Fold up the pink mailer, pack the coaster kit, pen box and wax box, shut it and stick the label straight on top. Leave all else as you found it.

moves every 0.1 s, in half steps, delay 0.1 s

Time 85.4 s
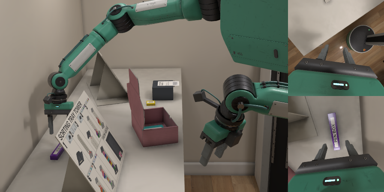C520 R407689665498598479401500511063e475580714 L539639508475593529574498568050e645606494

R510558501
R504544498
R502534500
R502524500
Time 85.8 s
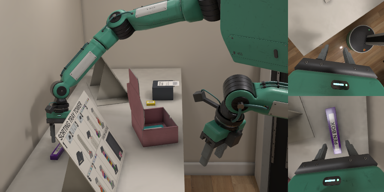C520 R408700665498598479401500513063e475587710 L539639508475593529574498568050e645606494

R504512500
hold
hold
R502496502500500500496
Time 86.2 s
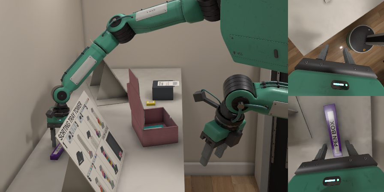C520 R408704665498598479401500513063e475590708 L539639508475593529574498568050e645606494

hold
R502496500500500500496
hold
R502496500500500502496
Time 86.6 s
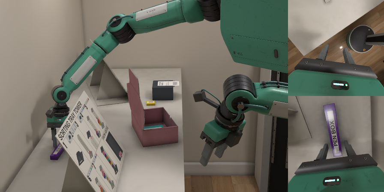C520 R408704665498598479401500513055e475590708 L539639508475593529574498568050e645606494

hold
R504498500502500500496
hold
R502496498500500500496
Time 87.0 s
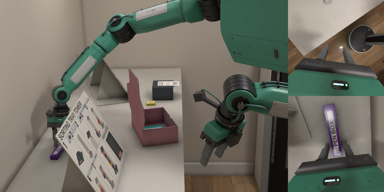C520 R408704665497598479401500513047e475590708 L539639508475593529574498568050e645606494

R502496500
R502496500500500500496
hold
R502496500500500500496
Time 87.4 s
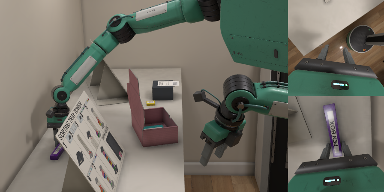C520 R408704665498598480401500513039e475590708 L539639508475593529574498568050e645606494

hold
R504498500500500500496
hold
R504496500500500502496
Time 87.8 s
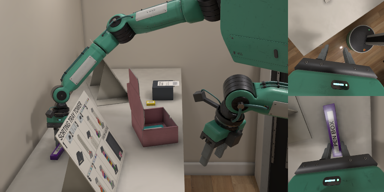C520 R408704665498598480401500513031e475590708 L539639508475593529574498568050e645606494

hold
R502496500
R502496498500500500496
R502490498
